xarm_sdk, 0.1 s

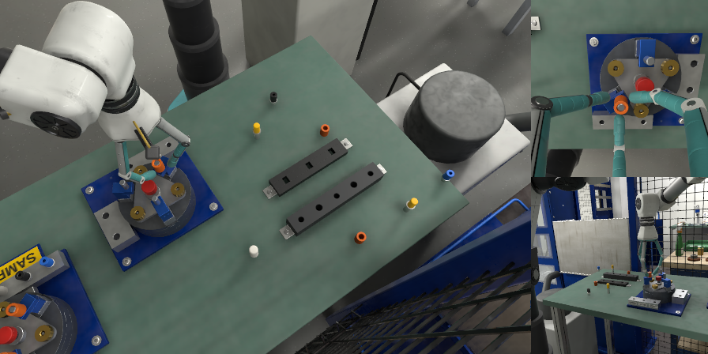R 270 -439 126, 0 0 -100, -83 -56 0, 30, tips 0 -22 200, 18 11 199, -19 11 200. Base. Camera 593 -598 742, -21 35 -91, 86 51 -1
arm.set_servo_cartesian([269.8, -439.3, 125.5, 179.8, 0.1, -55.9])
arm.set_gripper_position(147)
arm.move_thumb(0.0, -21.7, 199.7)
arm.move_index(18.0, 10.7, 199.3)
arm.move_middle(-19.0, 11.1, 199.7)
base.move(0.0, 0.0, 0.0)

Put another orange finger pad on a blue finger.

arm.set_servo_cartesian([270.1, -438.9, 130.9, 179.9, 0.1, -55.9])
arm.set_gripper_position(148)
arm.move_thumb(0.0, -21.7, 199.8)
arm.move_index(19.0, 10.7, 199.3)
arm.move_middle(-18.9, 11.2, 199.8)
